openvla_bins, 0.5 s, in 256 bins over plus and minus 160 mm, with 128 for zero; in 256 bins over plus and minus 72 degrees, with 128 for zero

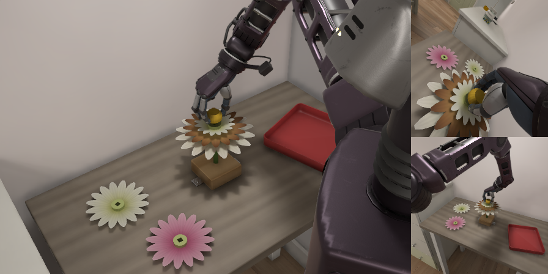R 19 -49 1058, 4 77 64, -91 29 -29, 28, tips 12 18 104, 20 58 105, 5 59 105, -8 34 49, -18 34 43. Base. Camera 819, -4 -77 -64

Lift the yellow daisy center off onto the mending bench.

129 123 121 128 128 128 42 128 128 128 128 128 128 128 128 128 128 129 127 128 128 128 128 128 128
